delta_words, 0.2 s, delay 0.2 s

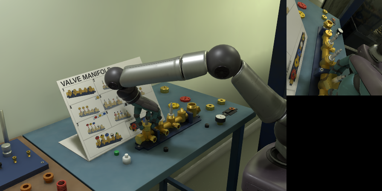R 7 548 1029, 0 100 1, 94 -1 35, 26, tips 10 25 123, 25 66 125, 6 66 125, -10 43 55, -22 42 51. Base. Camera 632, 0 38 92, 100 1 0

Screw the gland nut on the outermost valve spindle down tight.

R right 1 up 1 tipnear 1 cw 8 close 15t512530489i497486496m500484492r500500500l500500500 B500500500
